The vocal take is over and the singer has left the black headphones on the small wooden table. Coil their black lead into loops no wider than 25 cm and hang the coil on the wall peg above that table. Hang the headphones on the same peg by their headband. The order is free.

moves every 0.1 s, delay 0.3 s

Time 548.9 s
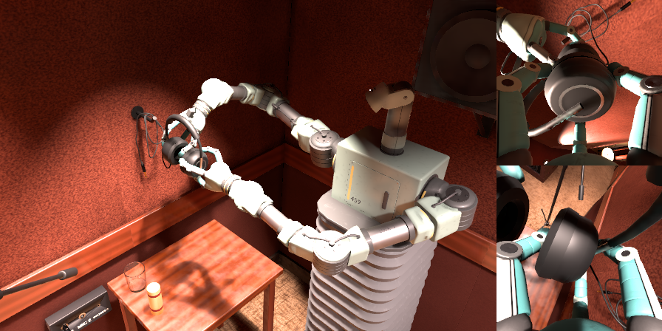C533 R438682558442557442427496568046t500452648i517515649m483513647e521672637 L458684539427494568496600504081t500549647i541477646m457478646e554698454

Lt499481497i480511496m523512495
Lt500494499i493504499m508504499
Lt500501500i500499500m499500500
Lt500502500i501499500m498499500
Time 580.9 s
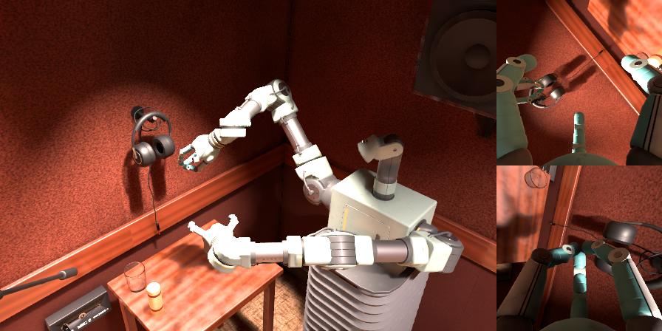C533 R448699560431569520461441571005t500494646i510507648m490506648e526657608 L474721499479547586512588454122t500569646i560465646m440466646e557696454

Rt500477507i519511506m480511506
Rt500450507i534519506m463521505
Rt500443502i547526500m451528499
Rt500454496i544524493m460522495
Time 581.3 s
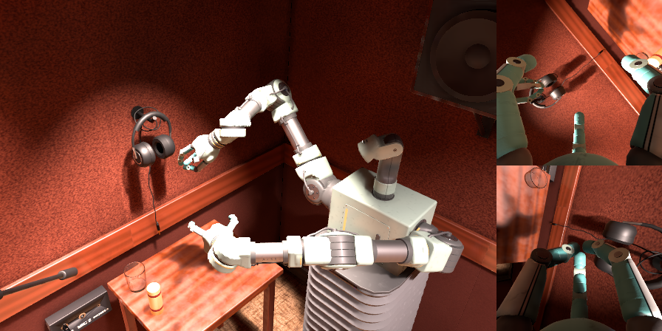C533 R448699560431569520461441571018t500486649i516510650m485509651e526657608 L474721499479547586512588454122t500569646i560465646m440466646e557696454

Rt500472493m472515493
Rt500485495m486508495
Rt500492497m493504497
hold
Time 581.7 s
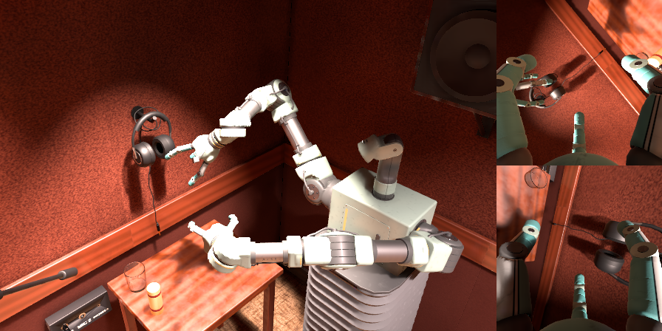C533 R448699560431569520461441571133t500425650i565538649m436537650e526657608 L474721499479547586512588454122t500569646i560465646m440466646e557696454

hold
R499508502t500508500i495497500m504498500
R495520505500501499500t500513500i490494500m510494500
R490535509501502499500i490494500
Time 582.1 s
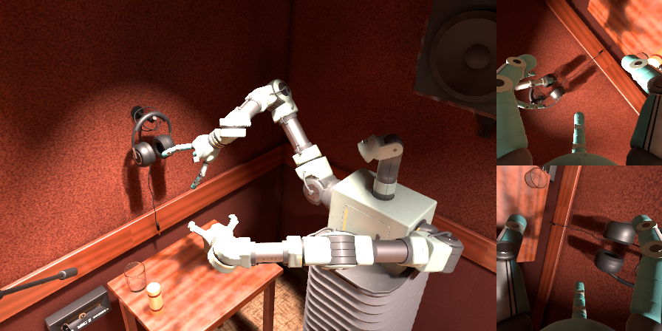C533 R448699560431569520461441571142t500418647i570541647m429541647e526657608 L474721499479547586512588454122t500569646i560465646m440466646e557696454

R487544512501502499500t500508499i491494499m508495499
R485551513501502499500t500506499i490494499m509495499
R485552513501502498500t500505500i490494500m509495500e473528506
R484552514501503498500t500506500i489494500m510494500
